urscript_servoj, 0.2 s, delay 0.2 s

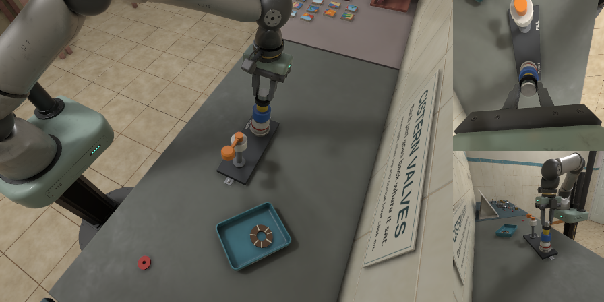R joints -61 55 -42 59 35 76 115, 537 445 173, 0 0 -100, -100 0 0, 35. Torso joints 526. Camera 712 -33 646, -30 46 -83, 87 49 -4
servoj([-1.0696, 0.9646, -0.7390, 1.0382, 0.6062, 1.3293, 1.9989])
rq_move(175)
set_torso([0.526])

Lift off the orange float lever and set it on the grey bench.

servoj([-1.0684, 0.9643, -0.7393, 1.0339, 0.6056, 1.3342, 2.0002])
rq_move(137)
